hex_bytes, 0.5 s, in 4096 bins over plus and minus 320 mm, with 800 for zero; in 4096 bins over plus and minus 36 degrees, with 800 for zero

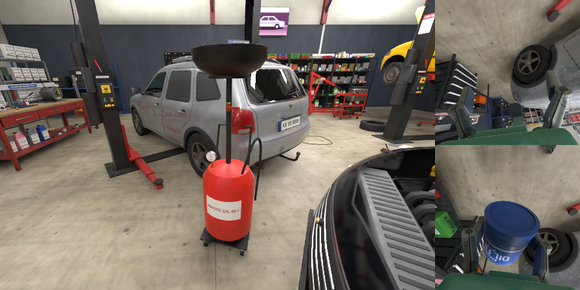R 316 381 6176, -21 98 3, -12 0 -99, 73. L 248 369 5801, -56 83 -3, 5 0 -100, 116. Base. Camera 1409, -1 36 93, 100 1 0

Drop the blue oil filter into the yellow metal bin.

800800800800800800731800800800800800800000B8B809831
